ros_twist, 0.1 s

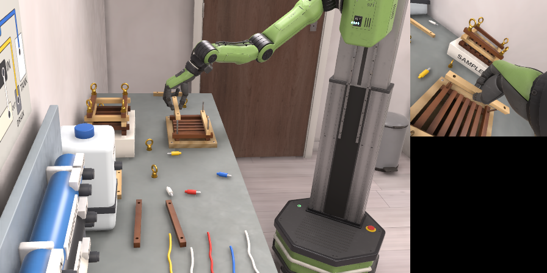R 641 -500 115, 1 1 -100, 60 -80 -1, 11, tips 14 34 125, 21 61 126, 4 61 126, -10 40 66. Base. Camera 2034 359 784, -80 -42 -43, -49 87 5

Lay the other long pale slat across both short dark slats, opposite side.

twist: {linear: {x: 0.001, y: -0.003, z: -0.020}, angular: {x: 0.00, y: 0.00, z: 0.00}}
gripper: {position: 0.000}
thumb: {thumb_x: 0.000, thumb_y: 0.000, thumb_z: 0.000}
index: {index_x: 0.000, index_y: 0.000, index_z: 0.000}
middle: {middle_x: 0.000, middle_y: 0.000, middle_z: 0.000}
ring: {ring_x: 0.000, ring_y: 0.000, ring_z: 0.000}
cmd_vel: {linear: {x: 0.000, y: 0.000}, angular: {z: 0.00}}
